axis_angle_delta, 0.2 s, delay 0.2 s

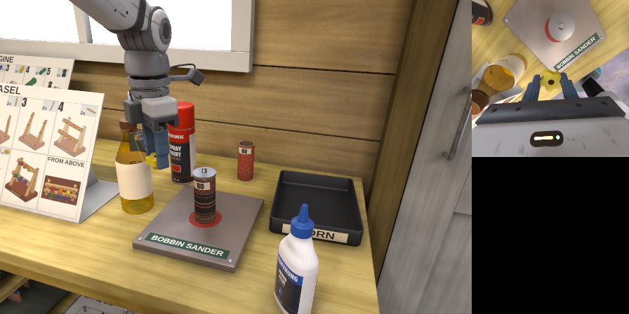R 541 -86 173, 0 -1 -100, -74 -67 1, 38. Camera 25 -279 418, 91 8 -41, 9 -100 2

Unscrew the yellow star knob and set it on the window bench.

position: -4.3 9.0 0.0; rotation: 0.02 0.01 -1.00 21.3; gripper: 0.0
